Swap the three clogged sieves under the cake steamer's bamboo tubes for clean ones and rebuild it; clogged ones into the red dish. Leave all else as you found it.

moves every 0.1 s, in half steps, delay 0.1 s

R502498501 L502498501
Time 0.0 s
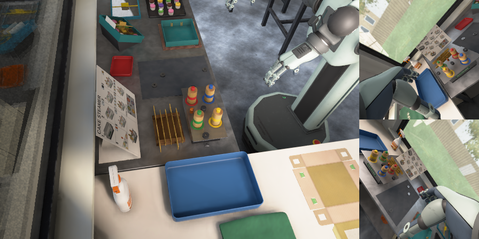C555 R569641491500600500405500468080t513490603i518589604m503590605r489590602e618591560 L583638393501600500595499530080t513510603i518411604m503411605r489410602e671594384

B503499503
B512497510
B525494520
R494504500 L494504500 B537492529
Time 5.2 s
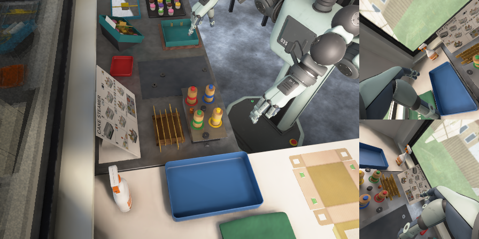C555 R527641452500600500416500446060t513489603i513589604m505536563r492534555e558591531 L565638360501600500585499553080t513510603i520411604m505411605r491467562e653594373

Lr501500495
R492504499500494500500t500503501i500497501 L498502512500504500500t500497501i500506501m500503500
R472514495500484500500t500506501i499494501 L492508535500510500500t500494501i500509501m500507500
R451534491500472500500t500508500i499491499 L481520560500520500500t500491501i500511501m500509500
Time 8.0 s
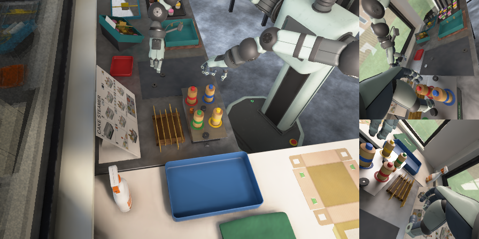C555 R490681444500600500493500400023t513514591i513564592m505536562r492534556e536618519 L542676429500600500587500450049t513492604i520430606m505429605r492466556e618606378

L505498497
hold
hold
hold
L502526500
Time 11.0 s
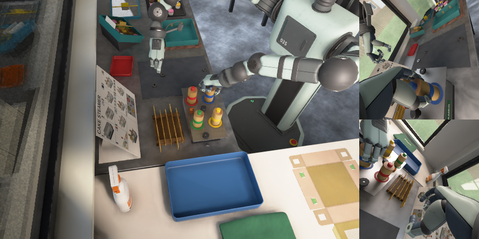C555 R490681444500600500493500400023t513514591i513564592m505536562r492534556e536618519 L541699429500600500587500450029t513482604i520440605m505440605r492466553e611618377

L502496500t502473491r500500498e498506498
L502480500r500500498e502498498
L502462498
L502448498r500500498
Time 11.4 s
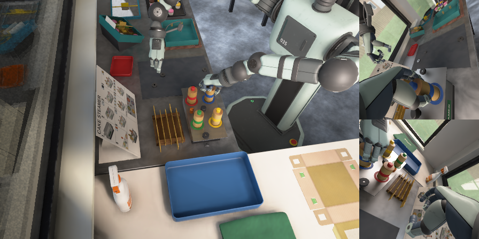C555 R490681444500600500493500400023t513514591i513564592m505536562r492534556e536618519 L541697429500600500587500450029t513482604i520440605m506440605r492466551e612616377

L504442501
L502442500
L502450500r500499498
L502468500
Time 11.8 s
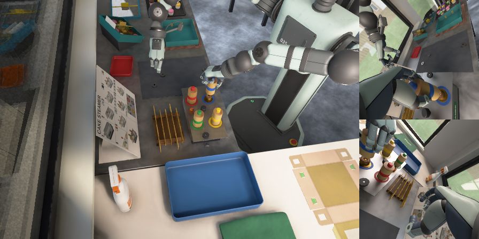C555 R490681444500600500493500400023t513514591i513564592m505536562r492534556e536618519 L541687429500600500587500450029t512482604i520440605m506440605r492466549e615611377

hold
hold
Lt503473491r500499499
hold
hold
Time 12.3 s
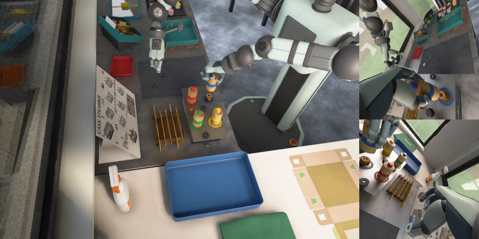C555 R490681444500600500493500400023t513514591i513564592m505536562r492534556e536618519 L541683429500600500587500450029t512482604i520440605m506440605r492465547e616609378

R530500493 L507476493
R558502484 L513456482
R584500477500498500500e502500521 L528454456
R601500470500496500500 L543468431e557498456
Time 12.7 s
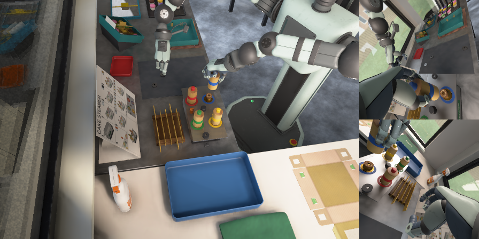C555 R497681442500600500493500400023t513514591i513564592m505536562r492534556e537617522 L543677427500600500587500450029t512482604i520440605m506440605r492464547e619607377

R610502467500496500500 L550484414e567508447
R610504467500496500500 L551496410e568514450
R607512469500494500500 L551500410e569516456
R605524469 L550498418e566516463
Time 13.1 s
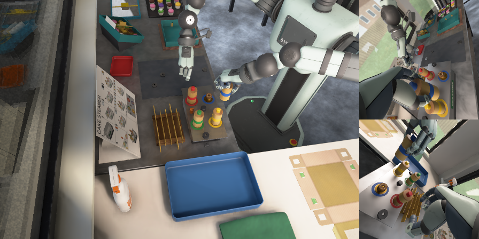C555 R523683434500600500497500400023t513514591i513564592m505536562r492534556e537616524 L554675406499600500587501450029t512482604i520440605m506440605r492464547e637608365

R597544471500496500500 L541498434
R584558477498494500500 L529500454
R555564486 L515500476
R527558495
